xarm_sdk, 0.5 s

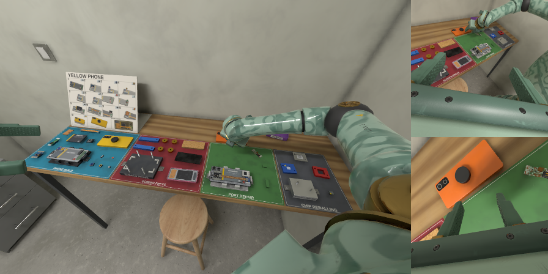R 520 -422 63, 41 -41 -82, -86 -48 -19, 56. L 453 142 372, 1 -92 -39, -99 -5 9, 110. Base. Camera 126 -41 568, 64 -37 -67, -50 -87 0
right.set_servo_cartesian([519.7, -422.3, 63.2, -167.0, -32.9, -67.9])
right.set_gripper_position(436)
left.set_servo_cartesian([453.2, 141.9, 371.5, 167.2, -66.4, -75.2])
left.set_gripper_position(850)
base.move(0.0, 0.0, 0.0)

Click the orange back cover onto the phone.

right.set_servo_cartesian([560.2, -451.4, 64.3, -171.2, -43.1, -47.3])
left.set_servo_cartesian([452.8, 141.8, 371.6, 167.2, -66.4, -75.3])
base.move(-0.1, 0.0, 0.0)
